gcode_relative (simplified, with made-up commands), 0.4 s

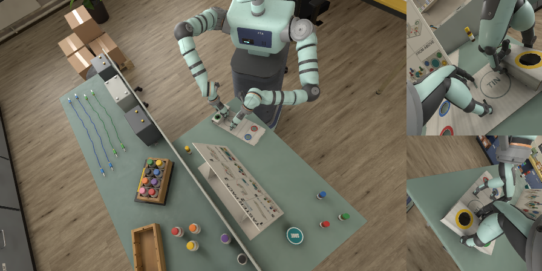R 525 -54 27, -6 -23 -97, 31 92 -23, 29, tips 13 11 105, 13 68 105, 5 36 62. L 555 39 13, -5 -21 -98, -96 29 -1, 46, tips 16 0 104, 13 -80 105, 5 -36 62. Base. Camera 1099 309 1092, -34 -34 -88, -40 90 -19

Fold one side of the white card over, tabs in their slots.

T1 G91 G1 X-0.5 Y-0.6 Z-7.3 A0.0 B-0.1 C-0.3 S24.7
T1 M100 (index) -0.8 -0.2 -1.0
T2 G91 G1 X0.0 Y0.0 Z0.0 A0.0 B0.0 C0.0 S30.8
